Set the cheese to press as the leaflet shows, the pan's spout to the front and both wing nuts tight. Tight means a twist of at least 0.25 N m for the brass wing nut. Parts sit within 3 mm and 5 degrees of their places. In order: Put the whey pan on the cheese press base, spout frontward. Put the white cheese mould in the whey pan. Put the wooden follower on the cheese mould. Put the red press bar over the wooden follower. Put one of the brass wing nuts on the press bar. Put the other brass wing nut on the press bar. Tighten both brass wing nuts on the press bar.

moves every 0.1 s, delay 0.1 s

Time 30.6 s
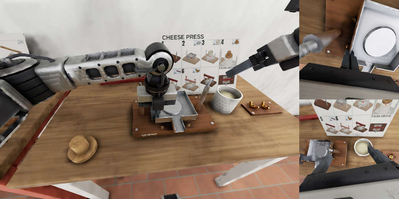C543 R572547329479582554593500536110e626536251 L503584311500600501600500510002e432536298 E494543

hold
hold
hold
L501499501
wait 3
L500503500
L500507501500500499500
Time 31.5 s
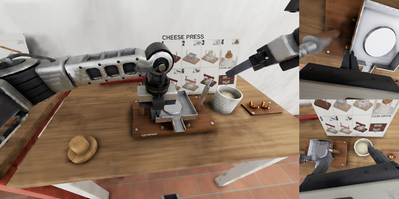C543 R572547329479582554593500536110e626536251 L503585312500600501600500510002e432536298 E494543

L500510501
L500510501
L501510500
L501509500
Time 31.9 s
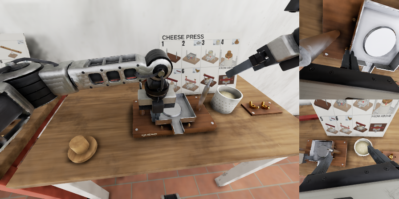C543 R572547329479582554593500536110e626536251 L503589312500600500600500510002e432539298 E494543

L500507500
hold
L500507500499500499500
hold
hold
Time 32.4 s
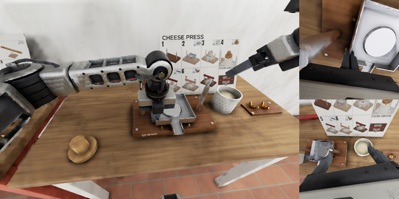C543 R572547329479582554593500536110e626536252 L503589312500600500600500510002e432539298 E494543

L500501500
L500495500
L500489500
L501485500
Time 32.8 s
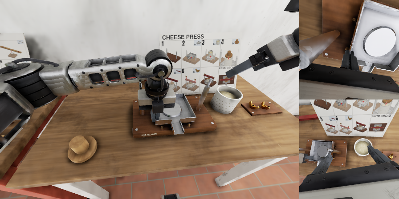C543 R572547329479582554593500536110e626536251 L503587312500600500600500510002e432538298 E494543

L501490500
hold
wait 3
L500502499
L500506499
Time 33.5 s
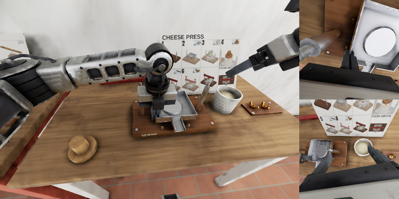C543 R572547329479582554593500536110e626536251 L503585312500600500600500510002e432537298 E494543

L500509499
L500509500
L500509500
L500508500
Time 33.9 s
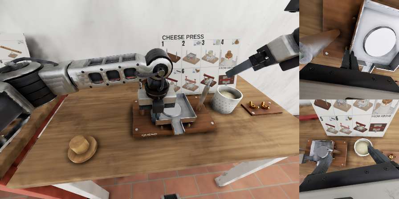C543 R572547329479582554593500536110e626536251 L503589312500600500600500510002e432539298 E494543

L500507500
hold
hold
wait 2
L500500500
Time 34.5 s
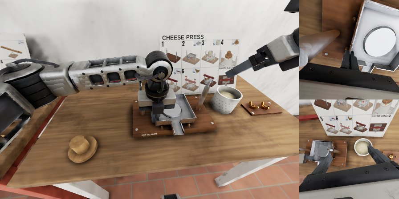C543 R572547329479582554593500536110e626536252 L503589312500600501600500510002e432539298 E494543

L500494500
L500488500
L500485500
L500490500
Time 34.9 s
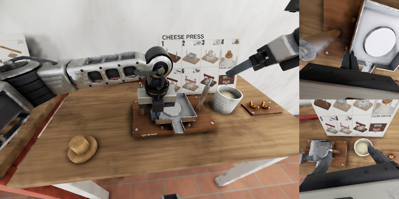C543 R572547329479582554593500536110e626536251 L503585312500600500600500510002e432537298 E494543

hold
hold
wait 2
L501503501
L501506501500500500500
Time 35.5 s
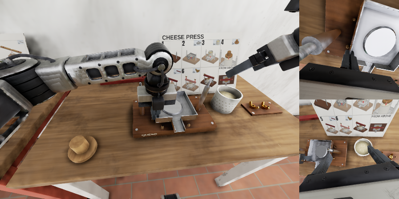C543 R572547329479582554593500536110e626536251 L503585312500600500600500510002e432537298 E494543

L500509500
L500510500
L500510500
L501508500
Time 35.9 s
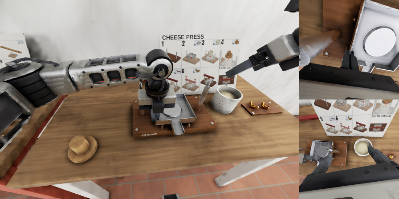C543 R572547329479582554593500536110e626536251 L503589312500600499600500510002e433539298 E494543

L500507500
hold
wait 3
L500503500
L500500500
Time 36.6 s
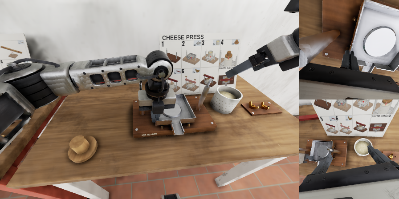C543 R572547329479582554593500536110e626536251 L503589312499600500600501510002e433539298 E494543

L501499500500500500500
L501499500500500502500
L501499500500500502500
L500499500500500502500
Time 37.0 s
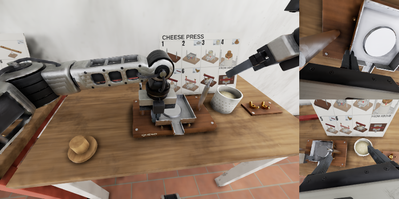C543 R572547329479582554593500536110e626536251 L503589312497600499599503510002e434538298 E494543

hold
hold
hold
L500499500500500499509
hold
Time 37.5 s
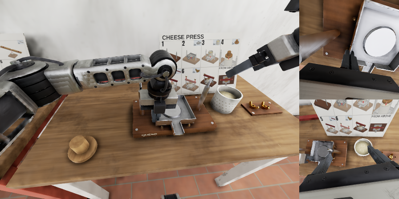C543 R572547329479582554593500536110e626536251 L503589312496600499599505510002e435538298 E494543

hold
hold
L501500499
L501500498
L501499497
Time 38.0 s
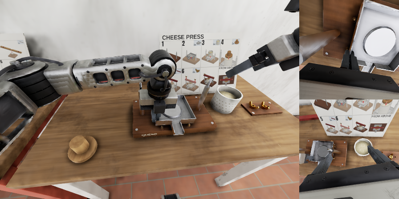C543 R572547329479582554593500536110e626536251 L503589311496600499599504510003e435538298 E494543

L500499496500501500509
hold
L500500496
L500501497
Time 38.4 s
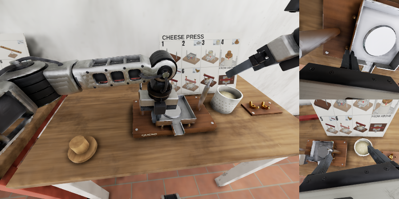C543 R572547329479582554593500536110e626536251 L503589311496600499599504510003e435538298 E494543

hold
L500503498500500499500
L500504498500500498500
L500505498499500498500
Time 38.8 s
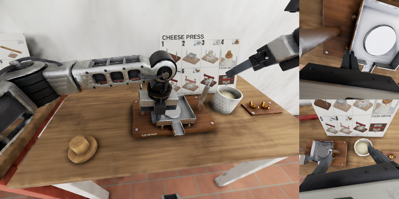C543 R572547329479582554593500536110e626536251 L503589310497600500599503510003e434538298 E494543

hold
L500502499500501499500
L500501499500501499500
hold
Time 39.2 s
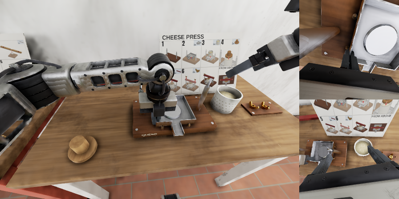C543 R572547329479582554593500536110e626536251 L503590310499600500600501510003e433539298 E494543

hold
hold
L500501499500500500517
hold
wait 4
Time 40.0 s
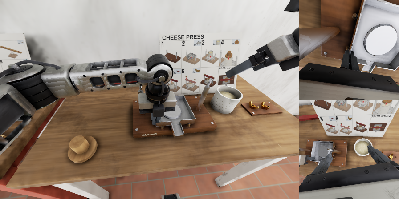C543 R572547329479582554593500536110e626536251 L504591310500600500600500510011e433540298 E494543

hold
hold
R502503502500502500500 L500494500
R505509504500507500500 L500484500
R508518507500513500500 L497476501
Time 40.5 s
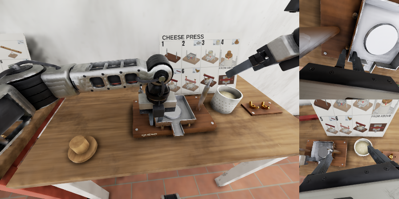C543 R573548329480582554594500534110e626536251 L503589310500600499600500510020e433538298 E494543

R511525510500518500500 L493475501501501500500
R514530513499522500500 L480477503504502500500
R516533514499524500500 L464481505507503500500
R515533513500525500500 L452485507509504501500
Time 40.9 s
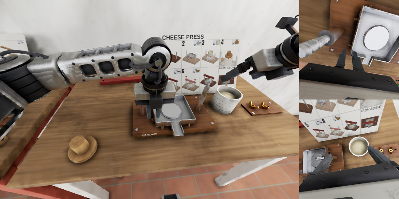C543 R578559334496582557600501507110e625538253 L497579311500600504600500508020e424533296 E494543

R514531512500523499500 L446488508510505501500
R512525510500519499500 L444490509511506500500
R509518507500514500500 L444492510511506500500
R505511503500509500500 L444493511510505501500
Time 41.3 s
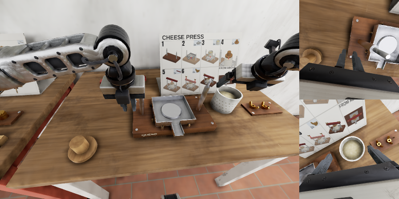C543 R583571339513582555597500476110e623545257 L474574314501598519600499500020e402531286 E494543

L445493512509505500500
L445493512509505500500
L445493513509505500500
L445492513509505500500
